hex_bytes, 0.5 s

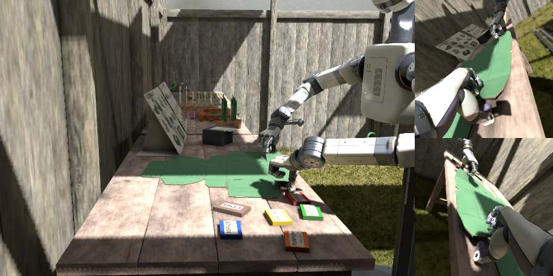R 264 415 1580, -17 94 -30, -48 -34 -81, 30, tips 17 16 107, 16 79 107, 6 43 74, -10 40 66, -21 39 60. L 248 415 1219, -14 94 31, 40 34 -85, 30, tips 17 -16 107, 16 -78 107, 6 -44 74, -10 -40 66, -21 -39 60. Base. Camera 428, 0 21 98, 100 0 0

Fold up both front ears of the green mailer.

8FEA47724800800800AE08008008008008008008008008008008008008008008008F35AD71F800800800B0C7F1801809800800800800800800800800800800800800800800800
